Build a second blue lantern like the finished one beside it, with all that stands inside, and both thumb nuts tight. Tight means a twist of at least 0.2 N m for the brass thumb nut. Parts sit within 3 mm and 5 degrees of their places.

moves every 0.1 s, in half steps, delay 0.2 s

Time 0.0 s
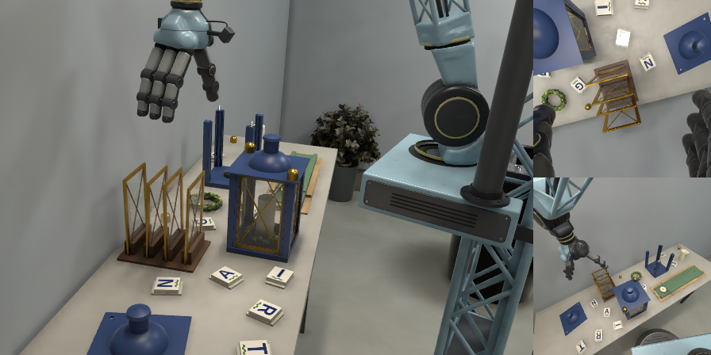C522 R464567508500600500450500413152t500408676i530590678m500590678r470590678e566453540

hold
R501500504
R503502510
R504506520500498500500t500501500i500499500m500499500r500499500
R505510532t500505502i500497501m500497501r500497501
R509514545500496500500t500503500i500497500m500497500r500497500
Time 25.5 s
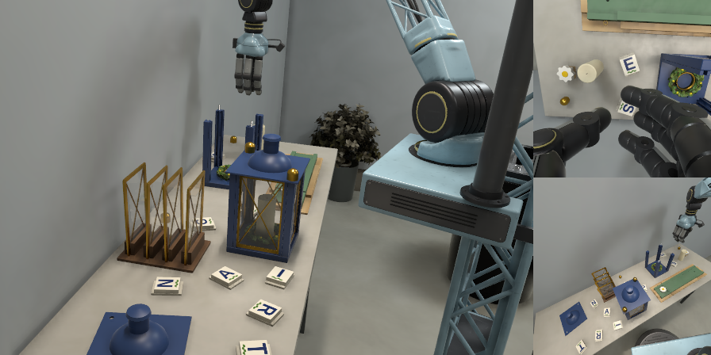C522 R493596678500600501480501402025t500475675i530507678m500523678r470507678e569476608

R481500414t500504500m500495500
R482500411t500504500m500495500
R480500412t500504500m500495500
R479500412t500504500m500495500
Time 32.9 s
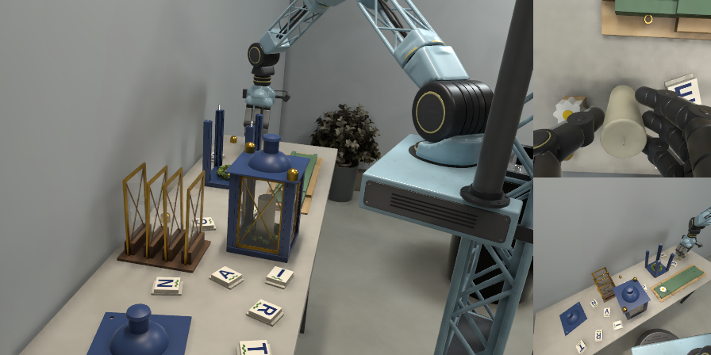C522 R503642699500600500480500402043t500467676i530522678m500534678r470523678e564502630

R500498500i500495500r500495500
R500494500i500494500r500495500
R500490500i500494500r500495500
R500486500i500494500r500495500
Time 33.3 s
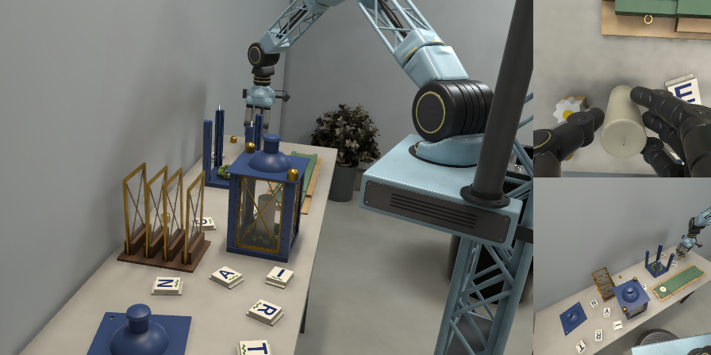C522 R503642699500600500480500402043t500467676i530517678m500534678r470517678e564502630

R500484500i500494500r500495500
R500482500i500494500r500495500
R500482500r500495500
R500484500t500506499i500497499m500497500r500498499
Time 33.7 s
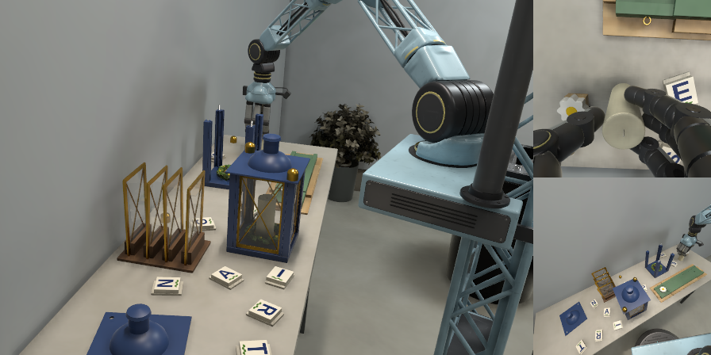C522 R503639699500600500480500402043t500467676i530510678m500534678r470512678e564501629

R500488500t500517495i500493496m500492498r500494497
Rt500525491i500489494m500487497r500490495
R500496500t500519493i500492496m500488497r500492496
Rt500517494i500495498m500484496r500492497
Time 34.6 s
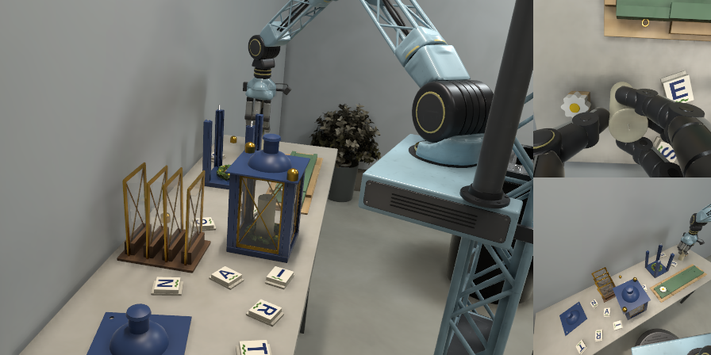C522 R503636699500600500480500402038t500475674i530501675m500536678r470504675e565499628

R499478498
R499474498
R499476498t500516495m500479495r500496499
R500480500t500519493i500497499m500478494r500495498
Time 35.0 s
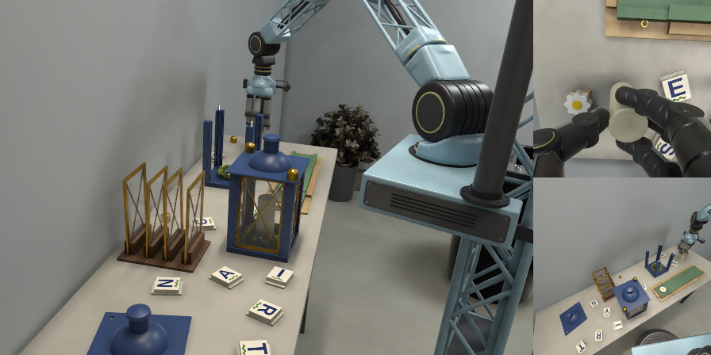C522 R503633699500600500480500402038t500475674i530501675m500536678r470504675e566497627

R500486500t500521492i500496499m500476494r500494498
R500492500t500522491m500476493r500494497
Rt500522491i500496499m500475493
Rt500522491m500474493r500495498
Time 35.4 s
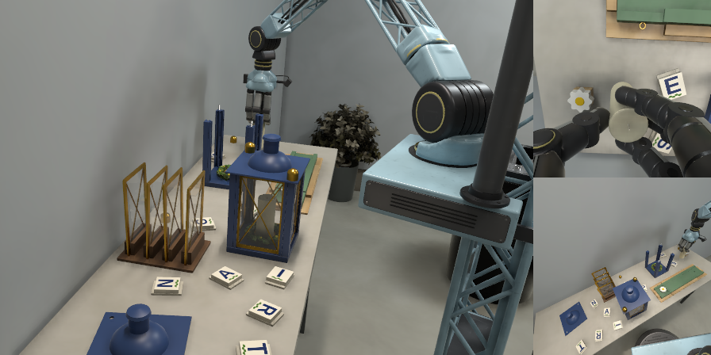C522 R503629699500600500480500402038t500475675i530501675m500536678r470503675e566495626

R499498498
hold
Rm500473492r500498499
hold
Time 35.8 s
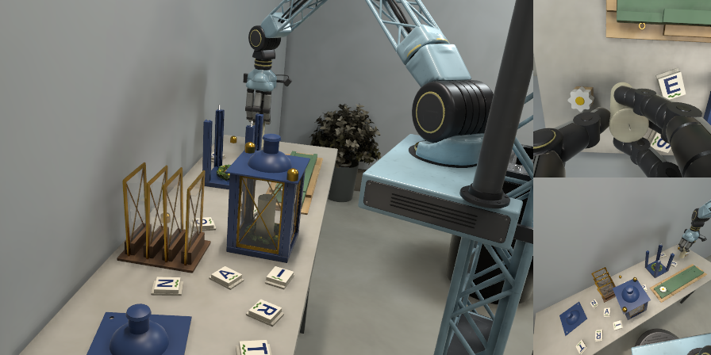C522 R503629699500600500480500402037t500476675i530499676m500536679r470500675e566495626

R500498500
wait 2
Ri500498499r500499500
hold
R499496498
R497490497
R494478495
R491466492
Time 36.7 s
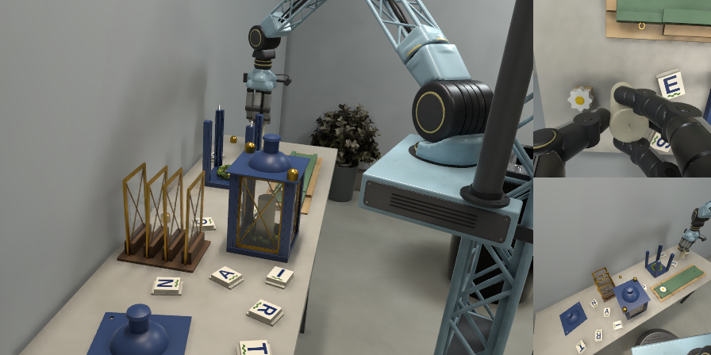C522 R503628699500600500480500402037t500476675i530499675m500536679r470500675e566495626

R490452488
R487438485
R487430483
R486428479i500499500m500472491r500500501
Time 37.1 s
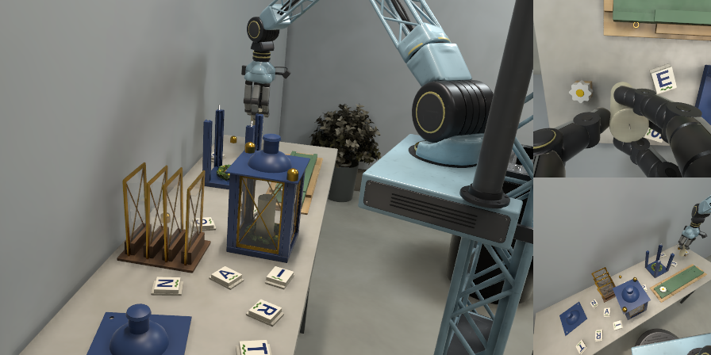C522 R501620697500600500480500402037t500476675i530499675m500536679r470500675e567492623

R484432475
R482434468
R481442458
R480452447498500501500
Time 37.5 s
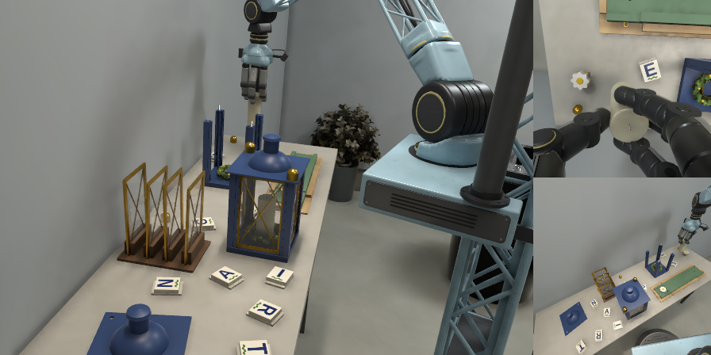C522 R498605692500600501480501402037t500476675i530500676m500536679r470501676e568485617

R480466437496500501500
R480478433496500499500
R484488430496500499500
R483496428
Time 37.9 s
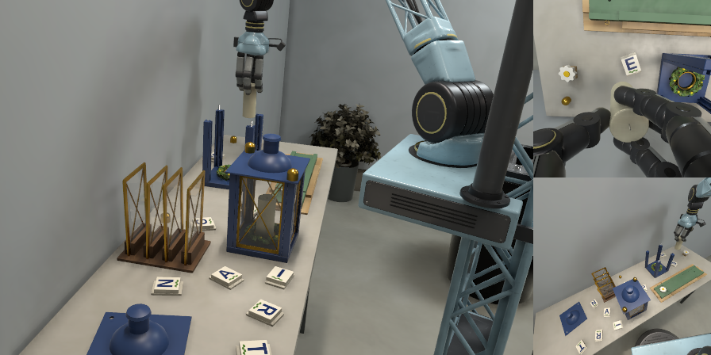C522 R494596680499600499480499402037t500476675i530500676m500536679r470501676e569477609

R483498426496500501500
R482500424496500501500
R483498426496500501500
R484498425
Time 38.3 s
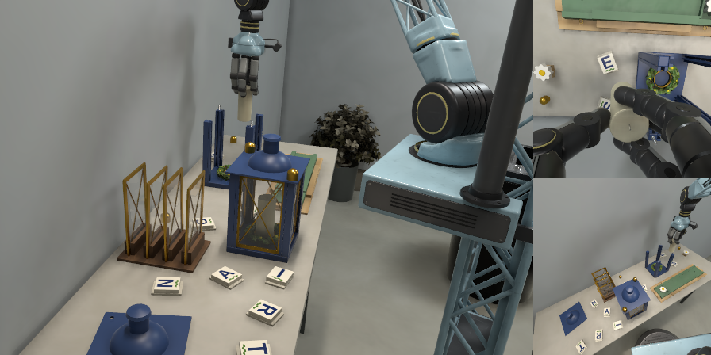C522 R490595664499600497480497402037t500476675i530500676m500536679r470501676e569472602

R485498427496500499500i500500501m500471490
R485502427
R482512432496500501500
R487528441
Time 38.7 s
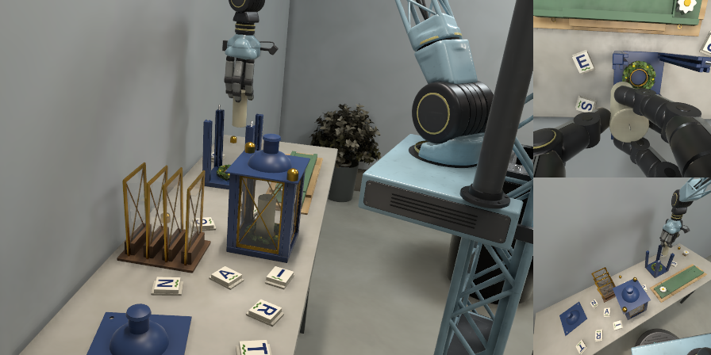C522 R487595648499600495480495402037t500476675i530500676m500536678r470501676e569468595

R490544459
R496558480
R498564494
R502566499498500501500e473522522
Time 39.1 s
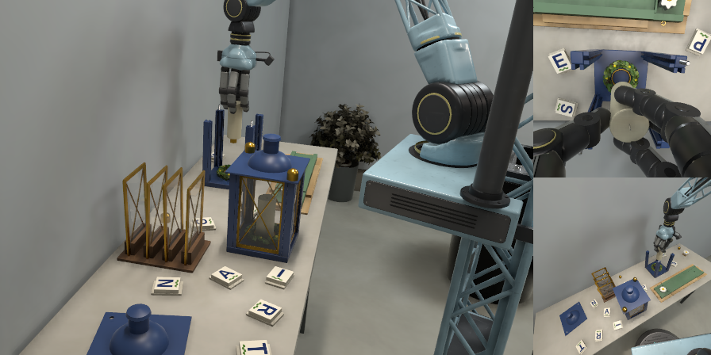C522 R484603637499600494480494402037t500476674i530500677m500537678r470501676e567467592

R500566500
R500566500
R500560500
R500550500
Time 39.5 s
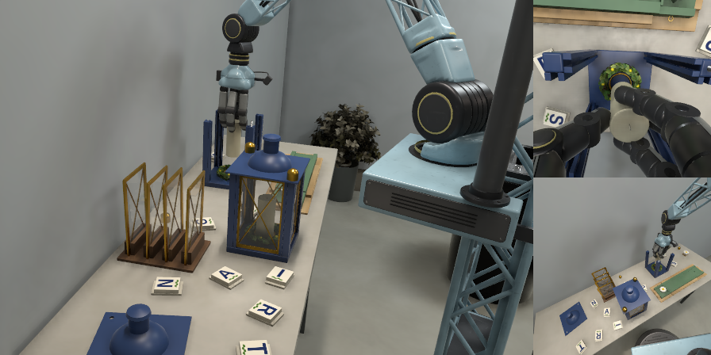C522 R484617637499600493480493402037t500476674i530500677m500537678r470501676e562472597

R499538498i500500499r500501500
R501524498
R502512499
hold
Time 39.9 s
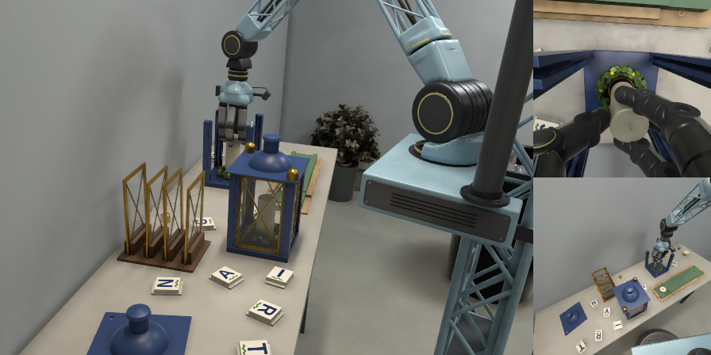C522 R484628637499600493480493402037t500476674i530500676m500537678r470501676e557477601

hold
hold
R500502500
R501506502
R501508502
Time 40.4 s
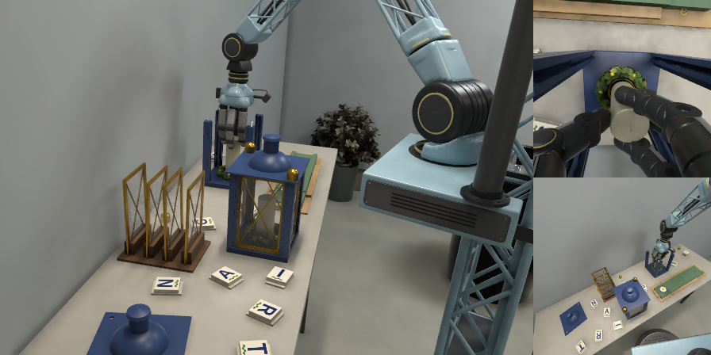C522 R484629637499600493480493402037t500477674i530500676m500537678r470501676e557478602

R501510502m500469490r500500501
R500510500
R500510500
R500510500
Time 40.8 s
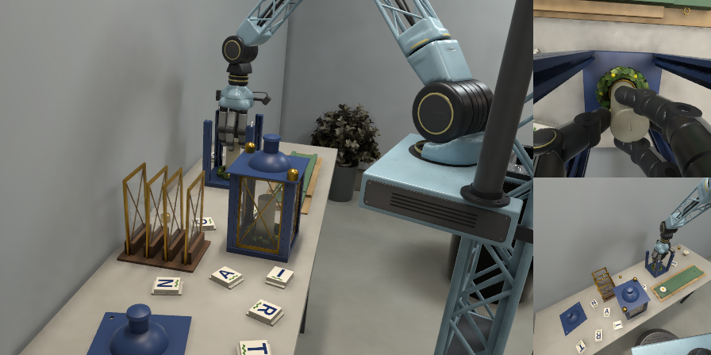C522 R484631637499600493480493402037t500477674i530500676m500537678r470501676e556479603

R500510500
hold
hold
Ri500500501
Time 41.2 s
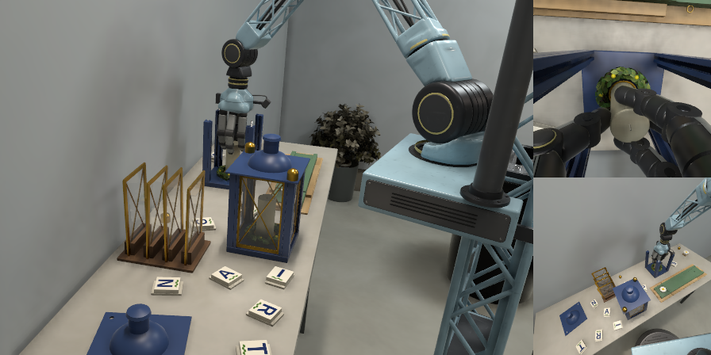C522 R484633637499600493480493402037t500477674i530500676m500537678r470501676e555480604

hold
Rt500516494m500479495
Rt500506498m500492498
Rt500499500i500500499m500500501
Ri500501499m500501500r500501500
Rt500499500r500502500
Rt500499500i500502500
Rt500497500i500504500m500502500r500504500
Rt500492500i500512501m500506499r500512501
Rt500488501i500523501m500510499r500515500
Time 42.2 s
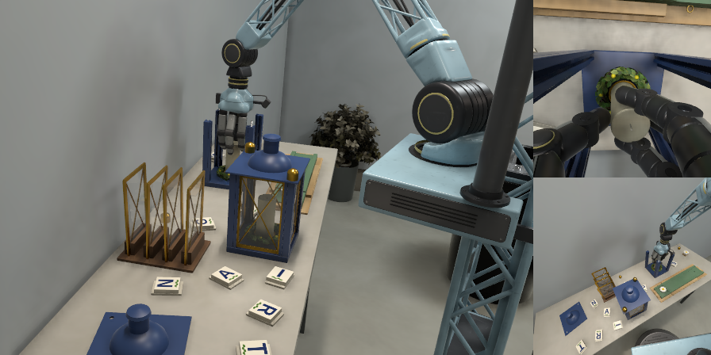C522 R484633637499600493480493402042t500475675i530501676m500540679r470502676e555480604

Rt500486501i500532501m500513499r500524501
Rt500486501i500537500m500514499r500530500
Rt500486500i500531499m500514498r500538499
Rt500488500i500534497m500512498r500537498
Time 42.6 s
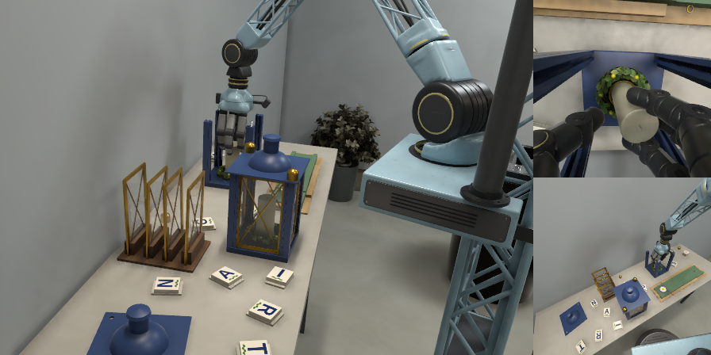C522 R484633637499600493480493402063t500465675i530518676m500551678r470514676e555480604

Rt500492500i500526497r500535497
R500500500t500497500i500504501m500498501r500506501
Ri500489503m500493502r500491503
Rt500502500i500484504m500491502r500484504
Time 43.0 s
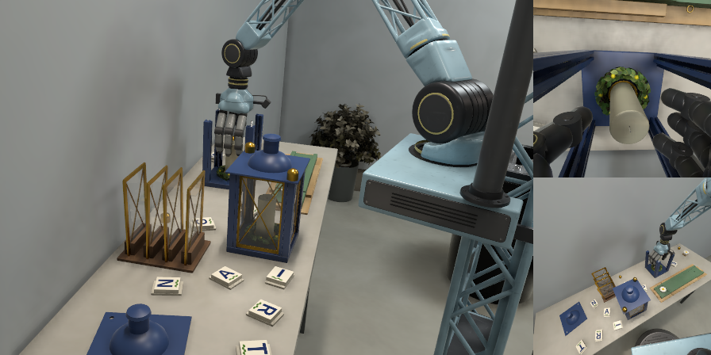C522 R484633637499600493480493402092t500451676i530557675m500567676r470555675e555480604

Rm500493501
Rt500502500m500495500
Rm500496500
Rm500497500
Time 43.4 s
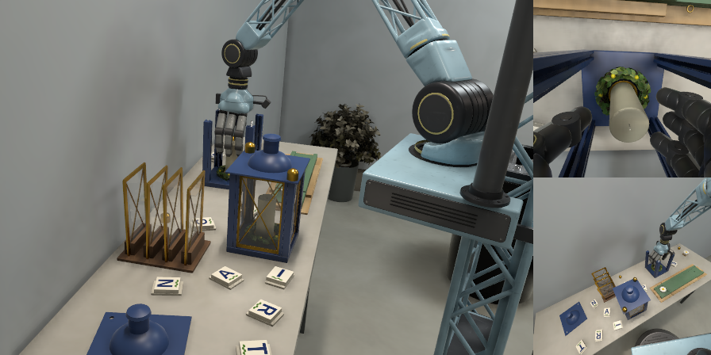C522 R484633637499600493480493402084t500452676i530547678m500559678r470547678e555480604

R500496500m500497500
R500490500m500497500
R500482500m500497500
R502470499m500497500
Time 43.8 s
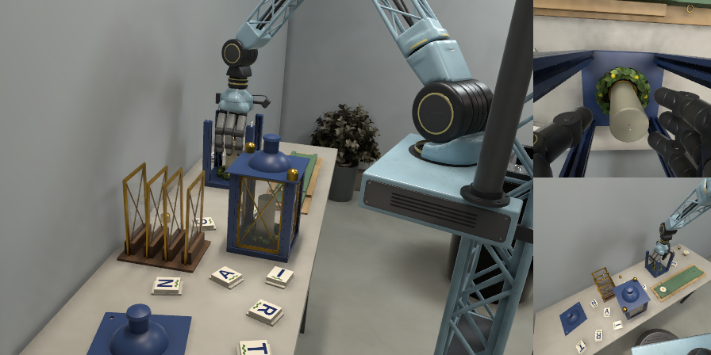C522 R484633637499600493480493402079t500453676i530545678m500555678r470545678e555480603

R502460499m500497500
R500454500m500496500
R498448501t500502500i500499500m500497500r500499500
R500438500m500495500
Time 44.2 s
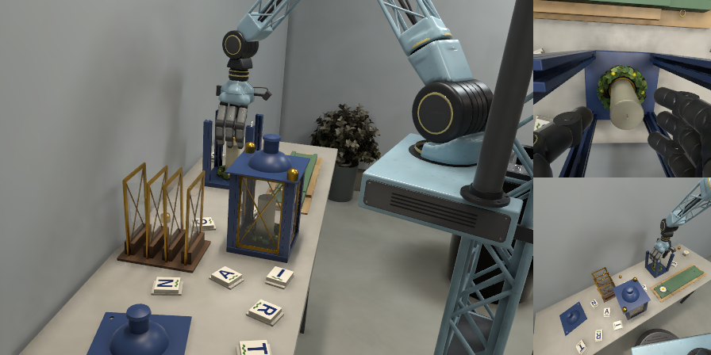C522 R484626637499600494480493402076t500453676i530545678m500552678r470545678e558477601

R500426500t500503500i500497500m500495500r500497500
R500418500i500498500m500495500r500498500
R499414496t500503500i500497500m500495500r500497500
R499412488m500495500
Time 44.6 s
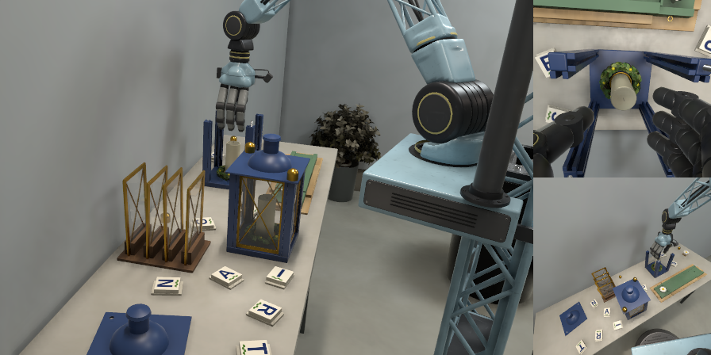C522 R484611637498600494480494402069t500455676i530543678m500547678r470543678e563471596

R497422474500504500500t500503500i500497500m500495500r500497500
R496444457500516500500i500498500m500499500r500498500
R493466440498526499500t500508499i500495499m500497499r500495499
R490482424498530499500t500502500i500498500m500498500r500498500
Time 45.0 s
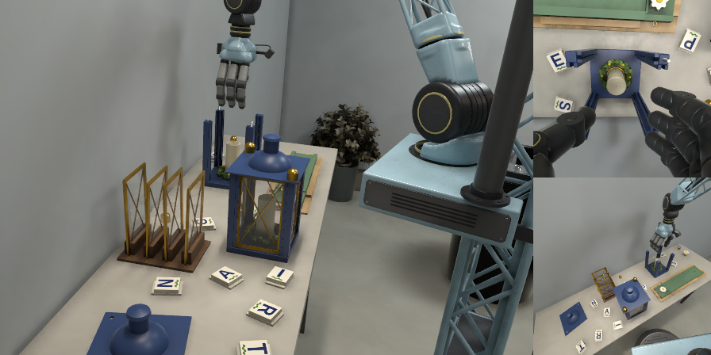C522 R484594633498600494477494403061t500457676i530541678m500541678r470541678e569464588

R488494418500532500500m500499500
R489500412500534500500t500506500i500496500m500496500r500496500
R488500410498534501500t500502500i500497500m500498500r500497500
R490500409498534501500t500500501i500499500m500499500r500499500
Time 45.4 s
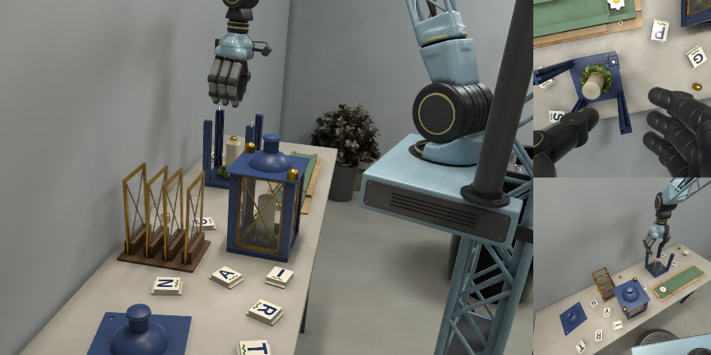C522 R482591617497600494455494411056t500460675i530538678m500540678r470539678e571459578

R490502409498534501500t500505499i500496499m500497499r500497499
R490500409499532502500t500501500i500499500m500499500r500499500
R490500409498532501500t500503500i500497500m500496500r500497500
R489500412498532501500m500496501
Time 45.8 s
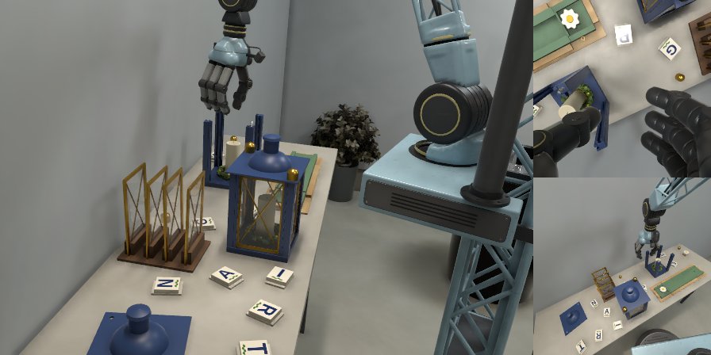C522 R480591597495600495434493425050t500464676i530535678m500537677r470535678e571455568

R489500412498534501500t500502500i500497500r500497500
R489500412499534502500t500501500i500499500m500501500r500499500
R490500409498532501500t500507498i500496499m500498499r500497499
R491502411498532501500t500502500i500498500m500497500r500498500
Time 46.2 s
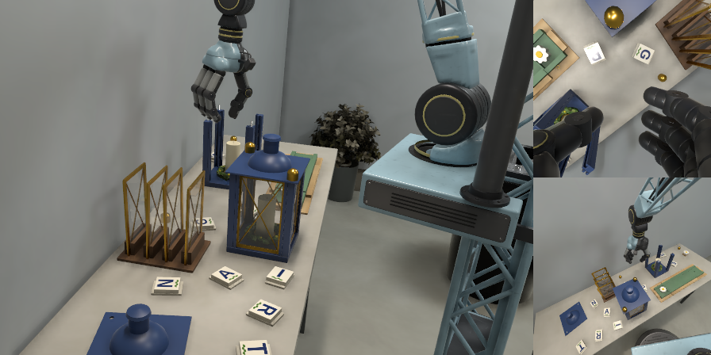C522 R477591578493600496417492444045t500466676i530533678m500533678r470533678e572453559

R491502411498534501500t500503500i500496500m500495500r500496500
R493500410498534501500
R490498409501532502500t500499500i500501500m500499500r500501500
R488500410501532502500t500506499i500498500m500497500r500498500
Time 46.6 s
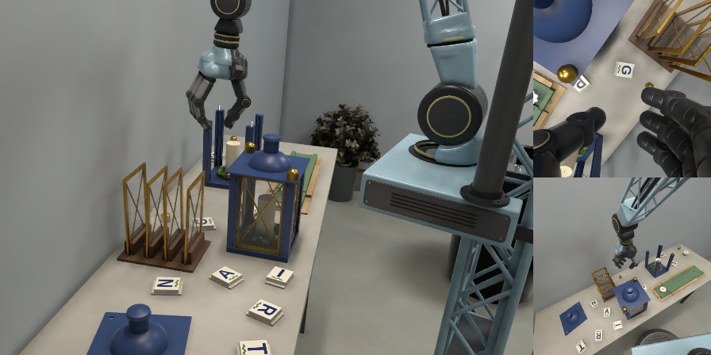C522 R476591558492600498406491467039t500469675i530530678m500531678r470530678e572452551

R488500410498534501500t500500501i500499500m500499500r500500501
R489500412498534501500t500503500i500496500m500496500r500496500
R489502414498532501500t500504500
R489502414498532501500t500500501i500500501m500499500r500499500
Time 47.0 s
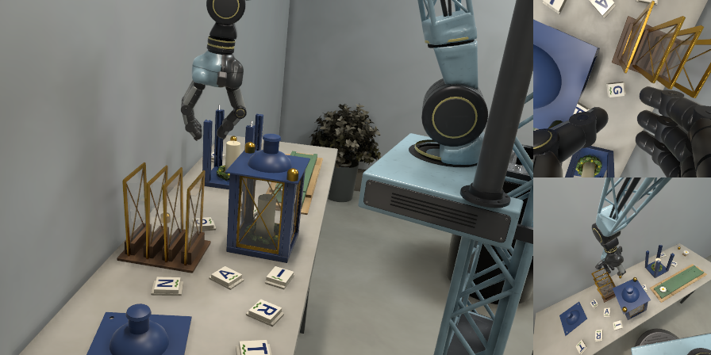C522 R473591539491600500401491491034t500471675i530528678m500528678r470529678e572451544

R490506422499530502500t500503500i500498500m500498500r500497500
R491516434499526502500t500504499m500498499
R495528454498518501500t500511497i500494499m500494499r500494499
R498538478t500501500i500498500m500498500r500498500
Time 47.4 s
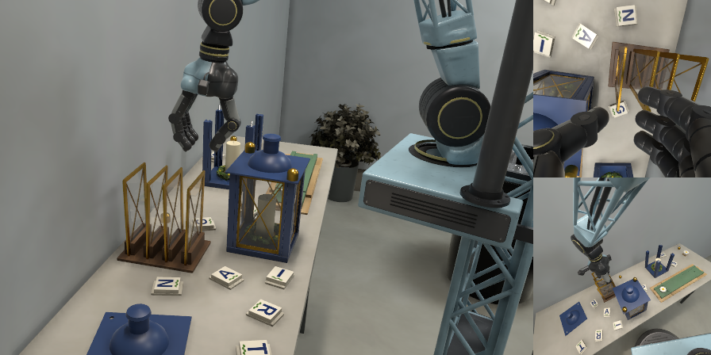C522 R471593521490599502402490514030t500472676i530526678m500526678r470526678e568452538

R498538494t500502499i500498499r500498499
R500526500t500496502i500501501m500501501r500501501
R500514500
Ri500501501
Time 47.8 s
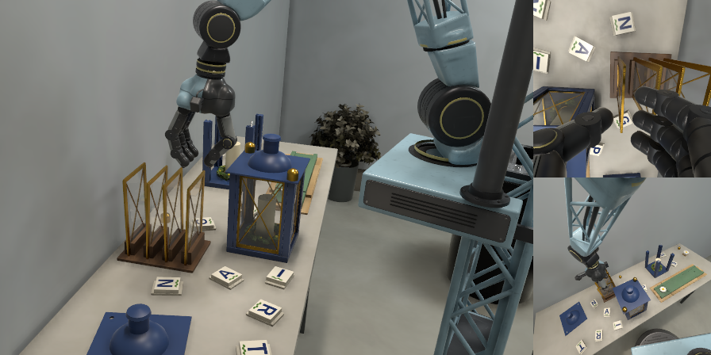C522 R471600517490600502403490520023t500477674i530523677m500523678r470523677e562454536

hold
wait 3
R501500502
hold
hold
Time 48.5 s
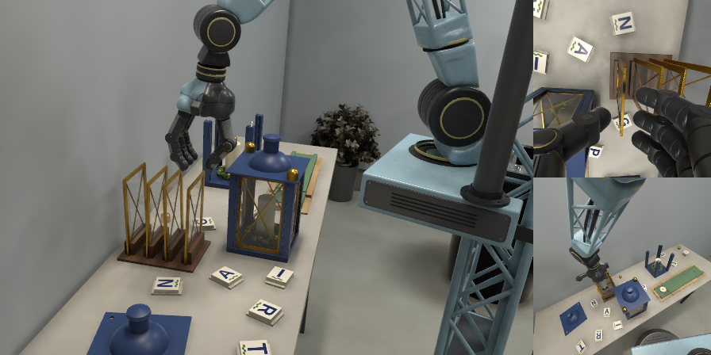C522 R471601517490599502403490520026t500475676i530524678m500524678r470524679e561455536

hold
R500506500i500499500m500499500r500499500
R498514501t500502500i500497500m500498500r500497500
R496526501t500503499i500498499m500499500r500498499
R494534502t500506498i500497499m500497499r500496499
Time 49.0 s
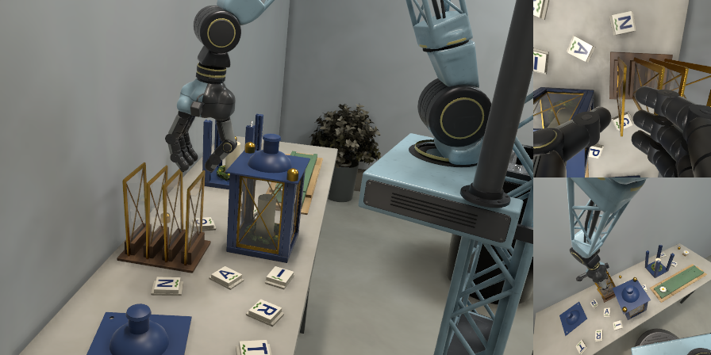C522 R471602517490599502403490520025t500475676i530524678m500523678r470524679e561455536

R497538503t500502500i500498500m500498500r500498500
R497536503t500503500i500498500r500498500
R498534501t500499501i500500501m500500501
R500532500t500501500i500499500m500499500
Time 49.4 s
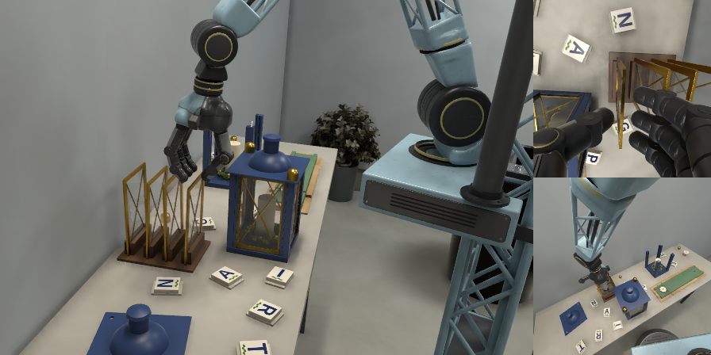C522 R470609517490599502402490520019t500478675i530521678m500521678r470520678e556457536

R500526500t500499500
R501518502
R500508500
R500502500
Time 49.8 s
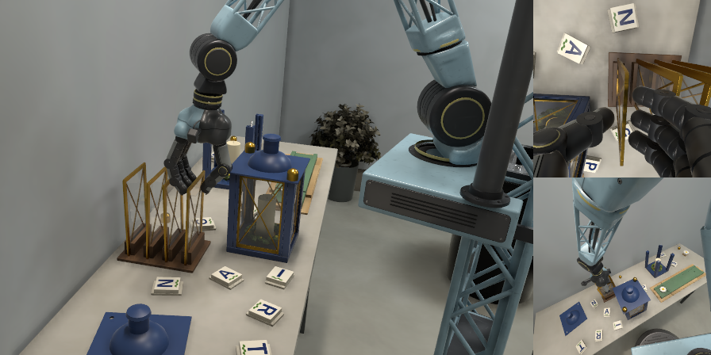C522 R469616517490600502402490520019t500478676i530520678m500520678r470520678e551460535

hold
hold
Rt500503500i500496500m500497500r500497500
Rt500504500i500495500m500495500r500495500
Ri500495500
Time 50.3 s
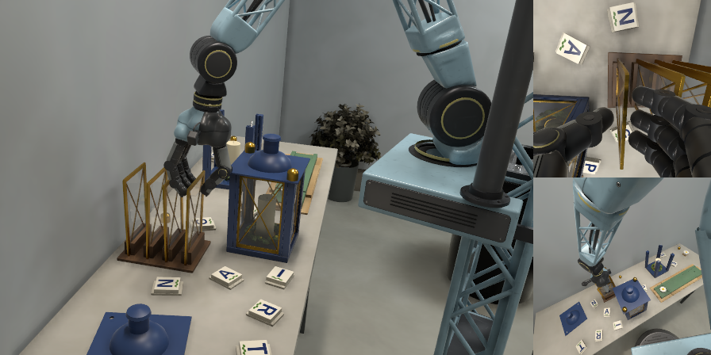C522 R469616517490599502403490520019t500478676i530520678m500520678r470520678e550460535

Rt500504500i500495500m500495500r500495500
Rt500504500i500495500m500495500r500495500
Rt500504500i500495500m500495500r500495500
Rt500504500i500495500m500495500r500495500
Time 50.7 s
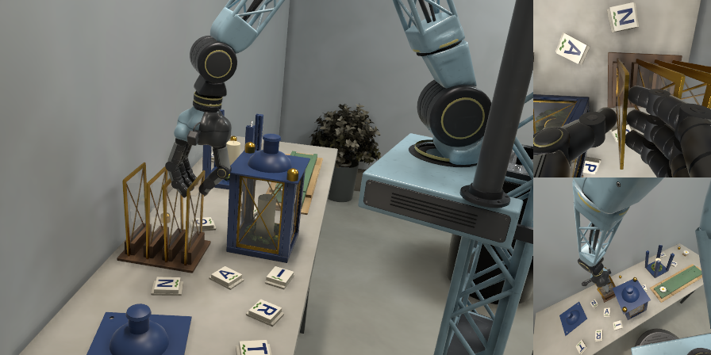C522 R469616517490599502403490520010t500482676i530514678m500515678r470514678e550460535

Rt500504500i500495500m500495500r500495500
Rt500501500m500495500
Rt500508497i500496498m500496498r500496498
Rt500518491i500491495m500492495r500492495
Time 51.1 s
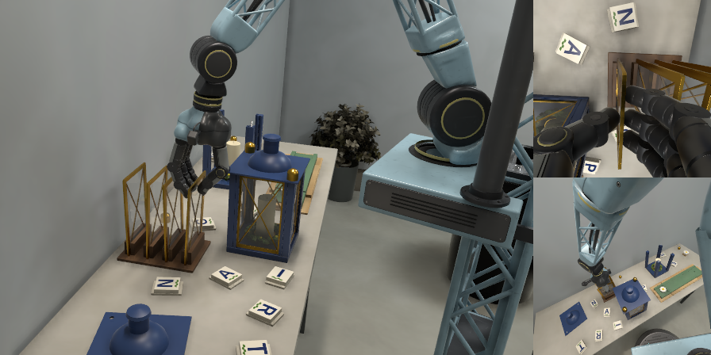C522 R469616517490599502403490520002t500485676i530509679m500510678r470510679e550460535

Rt500526486i500488493m500489493r500488493
Rt500524487i500488494m500489494r500488494
Rt500524488i500487495m500488495r500487495
hold
hold
Ri500487494
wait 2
R500492500
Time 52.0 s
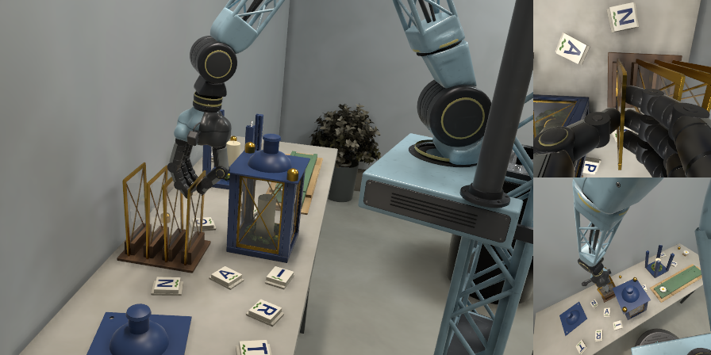C522 R469616517490599502403490520000t500487675i530508678m500509677r470509678e550460535

R500484500
R500474500
R501466502
R502462501
R502460501
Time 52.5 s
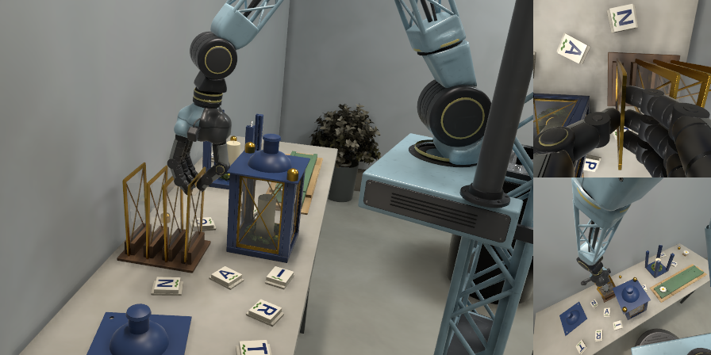C522 R469613517490599502403490520000t500487675i530508678m500509677r470509678e552459535

R501458504
R501456510
R500446515
R499434519
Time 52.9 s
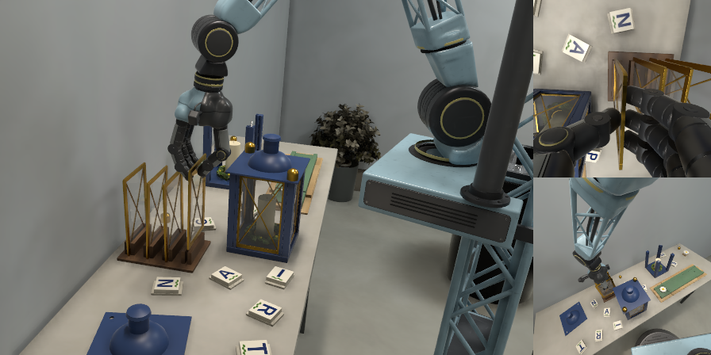C522 R469605518490599502403490520000t500487675i530508678m500509677r470509678e558456536

R498426523
R500424527
R498424530
R499422532
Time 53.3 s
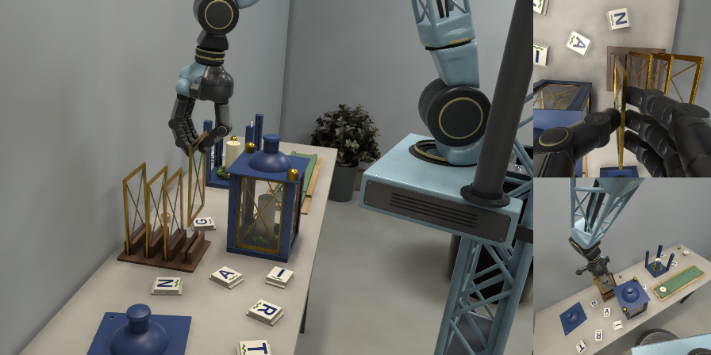C522 R469592522490599502403489520000t500487675i530508678m500509677r470509678e567452537

R497428538
R496434549
R494444558
R494452566
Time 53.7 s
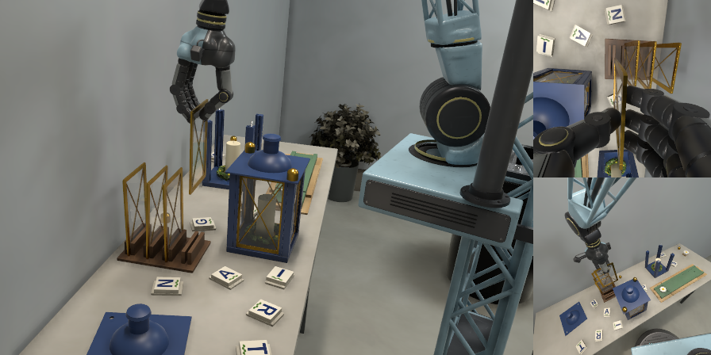C522 R469575529490599502403489520000t500487675i530508678m500509677r470509678e576449538

R492464571
R489474576
R488482579
R488484579501500498500
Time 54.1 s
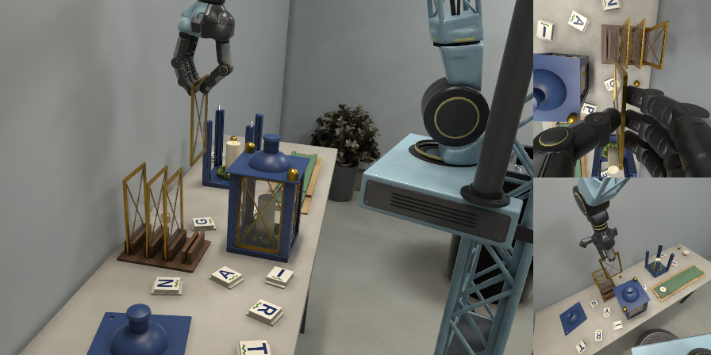C522 R467565542490599501403490520000t500487675i530508678m500509677r470509678e580449540

R488484581
R488486581
R490486580
R490486580
